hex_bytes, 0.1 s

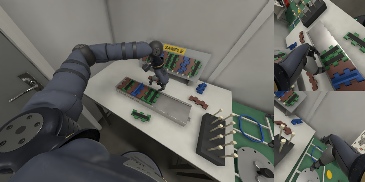R 535 380 119, 12 97 23, 46 -26 85, 96, tips 15 -12 123, 21 106 124, 4 106 125, -13 107 122, -28 104 102. L 113 414 385, -24 95 20, -82 -30 49, 32, tips 15 -15 125, 15 -79 125, 7 -44 74, -10 -41 66, -21 -39 60. Base. Head 29 50. Camera 521, 0 76 65, 100 0 0

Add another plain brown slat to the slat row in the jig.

8008008008008008000008008008008008008008008008008008008008008008006D786285F8977AF7B97698008168008007F0800800800800800800800800800800800800800800800
